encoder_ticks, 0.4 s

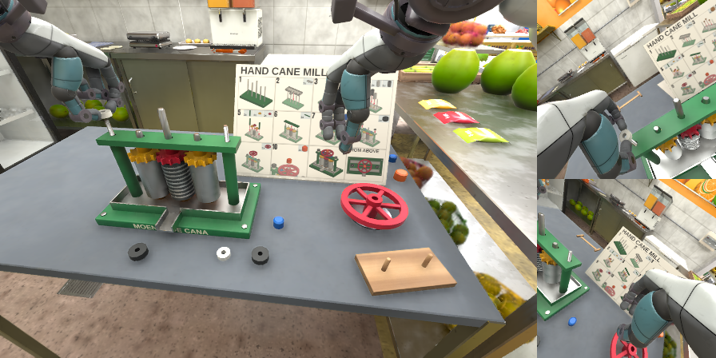R joints 145 46 -82 123 78 -83 64, 667 -63 216, 0 0 -100, 97 26 0, 29, tips 21 34 153, 34 82 154, 9 83 154. L joints -1 104 60 118 84 -74 43, 681 392 222, 1 0 -100, -100 -2 -1, 10, tips 24 -36 133, 27 -78 135, 9 -55 82. Torso joints 235. Base. Head 8 36. Camera 279 11 396, 80 11 -59, 13 -99 0
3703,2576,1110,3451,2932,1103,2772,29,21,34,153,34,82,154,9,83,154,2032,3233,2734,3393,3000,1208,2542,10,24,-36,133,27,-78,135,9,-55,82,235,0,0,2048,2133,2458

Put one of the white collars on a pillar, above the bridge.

3703,2576,1110,3451,2932,1102,2773,29,21,33,153,34,82,154,9,83,154,2029,3230,2731,3399,2994,1212,2545,0,25,-38,132,27,-75,134,9,-55,82,235,0,0,2048,2135,2457
